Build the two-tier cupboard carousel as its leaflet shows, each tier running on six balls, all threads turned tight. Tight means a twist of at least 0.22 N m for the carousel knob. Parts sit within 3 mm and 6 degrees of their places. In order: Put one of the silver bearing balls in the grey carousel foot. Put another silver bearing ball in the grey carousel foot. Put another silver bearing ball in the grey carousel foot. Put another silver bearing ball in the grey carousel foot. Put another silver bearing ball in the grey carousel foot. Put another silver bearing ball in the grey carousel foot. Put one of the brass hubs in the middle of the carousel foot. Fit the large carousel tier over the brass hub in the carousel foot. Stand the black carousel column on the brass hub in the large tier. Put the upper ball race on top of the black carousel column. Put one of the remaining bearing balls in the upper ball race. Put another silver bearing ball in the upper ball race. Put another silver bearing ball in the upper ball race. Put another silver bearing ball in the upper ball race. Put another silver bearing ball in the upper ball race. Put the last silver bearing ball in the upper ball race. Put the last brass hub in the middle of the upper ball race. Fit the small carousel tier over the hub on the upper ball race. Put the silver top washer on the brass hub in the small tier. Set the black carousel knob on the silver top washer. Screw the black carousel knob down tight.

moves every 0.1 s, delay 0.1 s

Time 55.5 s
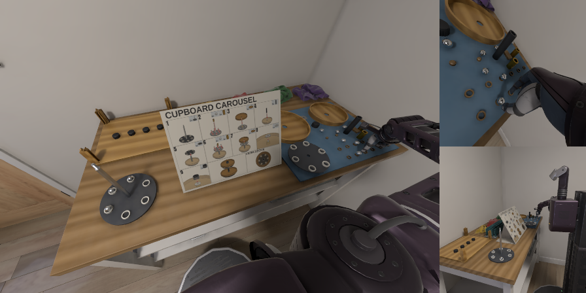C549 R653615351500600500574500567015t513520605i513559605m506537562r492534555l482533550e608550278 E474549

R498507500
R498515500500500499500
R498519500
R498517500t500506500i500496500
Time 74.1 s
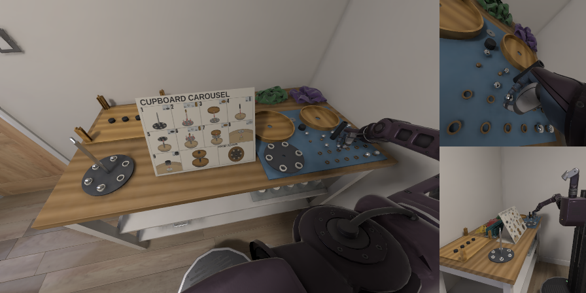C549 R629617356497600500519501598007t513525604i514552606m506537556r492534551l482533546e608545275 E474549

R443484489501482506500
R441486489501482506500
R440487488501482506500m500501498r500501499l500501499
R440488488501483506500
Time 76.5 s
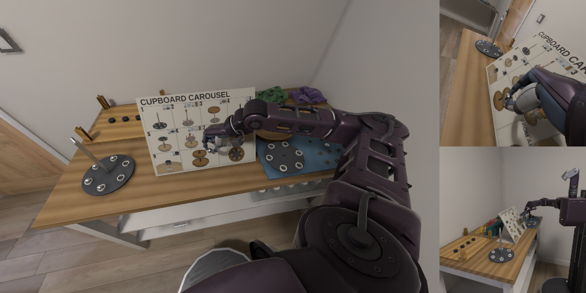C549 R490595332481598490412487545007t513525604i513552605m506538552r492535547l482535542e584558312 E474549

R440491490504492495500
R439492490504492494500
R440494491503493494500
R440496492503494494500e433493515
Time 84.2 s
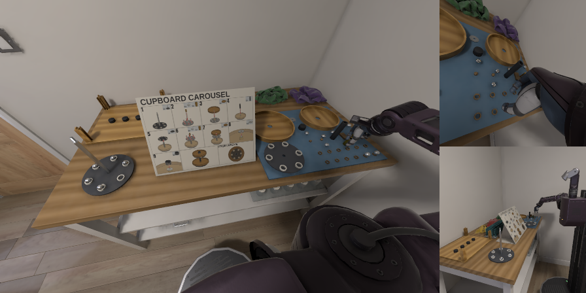C549 R627601347496600500554502584015t512520605i513559606m506537563r492534555l483532550e611545261 E474549

R555515504500518497500
R553516504500518497500
R546517504500516498500
R536517504500513498500
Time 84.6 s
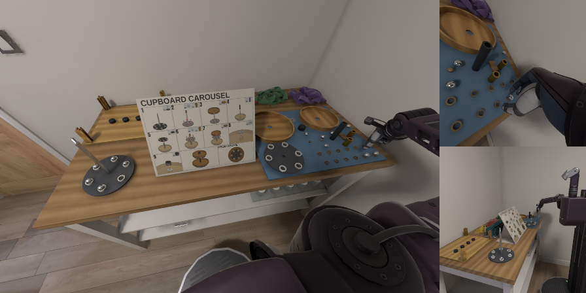C549 R650608348498600500574501568015t512520605i513559606m506537563r492534555l483532550e610548271 E474549

R524516503500509498500
R513514502500505498500
R504509502
R500505501
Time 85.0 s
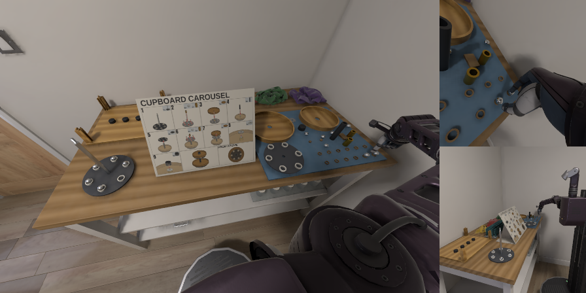C549 R662615349500600500582501557015t512520605i513559606m506537563r492534555l483532550e607552281 E474549

hold
hold
hold
hold
hold
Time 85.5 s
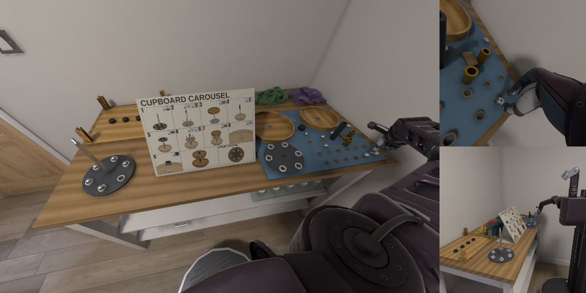C549 R662616350500600500582500557015t512520605i513559606m506537563r492534555l483532550e606553283 E474549

R496499500
R495499500
hold
hold
hold
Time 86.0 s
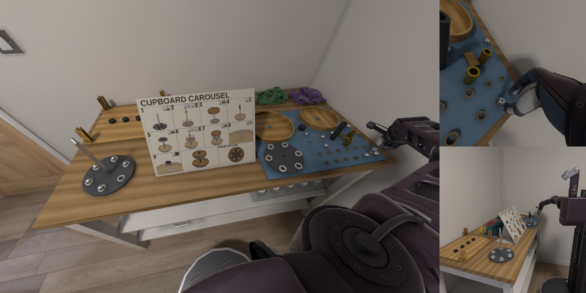C549 R662616350500600500582500557015t512520605i513559606m506537563r492534555l483532550e606552282 E474549

R498506499
R498514500
R498518500
R498516500t500505500i500494500
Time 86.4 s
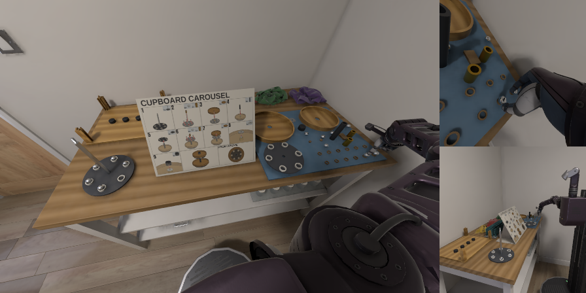C549 R662620350500600500582500557015t512520605i513559606m506537563r492534555l483532550e605554285 E474549

R498511499
R498505499t500505500i500494500
Rt500505500i500493500
Rt500501499i500497499
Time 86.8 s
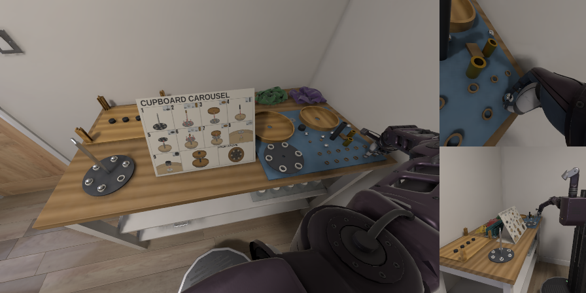C549 R662624350500600500582500557009t513524605i513554606m506537563r492534555l483532550e604555287 E474549

Rt501505499i501493498m500500499
Rt501510497i502489496m500500497r500500498l500500498
Rt501511497
Rt501512497i502489497m500500497r500500498l501500498
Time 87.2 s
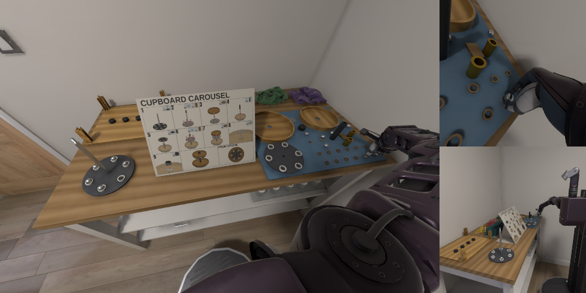C549 R662624350500600500582500557007t513525605i513552605m506537561r492534554l482532549e604555287 E474549

Rt501511497m500500497r500500498l501500498
R495494499500499501500r499500498
R490485499500498502500m500500497r499500498l500500498
R478477499500495503500
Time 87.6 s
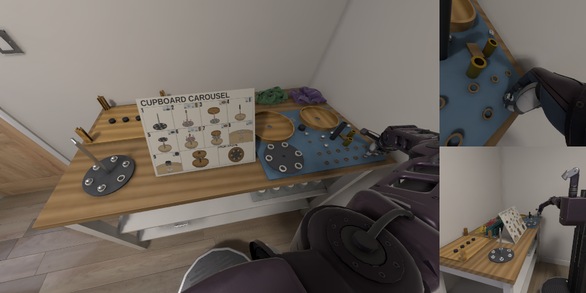C549 R661624350500600500582500557007t513526604i513552606m506537558r492534552l483532547e604554286 E474549

R464473498499490505500m500500497r500500498l500500498e512492467
R451474498499486507500
R445478499499484508500
R441481499500483508500m500500498r500501498l500501499
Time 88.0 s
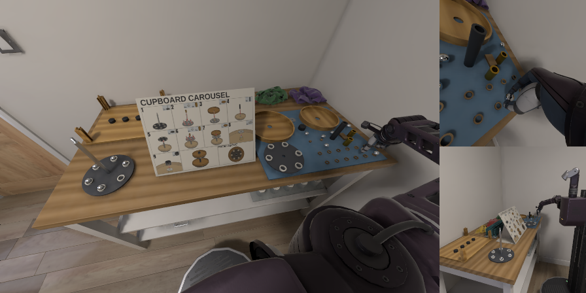C549 R649614350494600499575506566007t512526604i513552606m506537555r492534550l482532545e609550274 E474549

R440484499500483507500
R439487498499483507500
R439489497499483507500
R438490497499483507500
